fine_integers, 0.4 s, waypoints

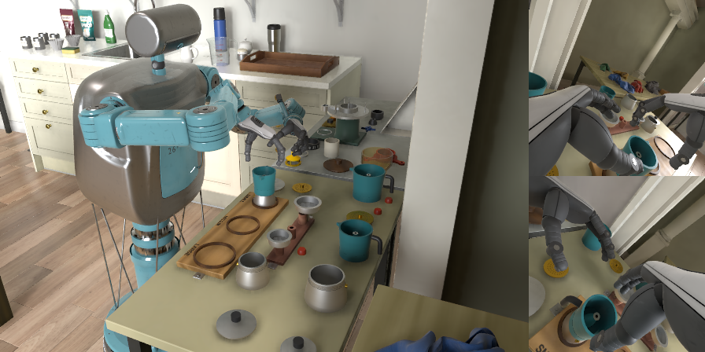R 393 78 164, 0 0 -100, 99 16 0, 82, tips 15 -1 124, 24 95 125, 7 95 125. L 417 166 173, -24 -92 -31, -97 26 0, 79, tips 15 0 124, 24 -94 126, 6 -94 125. Base. Camera 961 -1094 740, -39 81 -44, 90 43 -2
39331,7780,16441,20392,23860,49,8174,1511,-141,12435,2356,9521,12536,670,9545,12528,41740,16585,17285,12120,-15760,8813,7867,1518,-4,12432,2429,-9386,12572,629,-9355,12490,0,0,0

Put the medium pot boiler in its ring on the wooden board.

39346,7711,16440,20397,23863,58,8175,1468,-130,12476,2357,9554,12537,677,9547,12529,41752,16514,17256,12124,-15757,8807,7866,1525,-1,12429,2487,-9306,12514,621,-9399,12491,1483,-6242,3
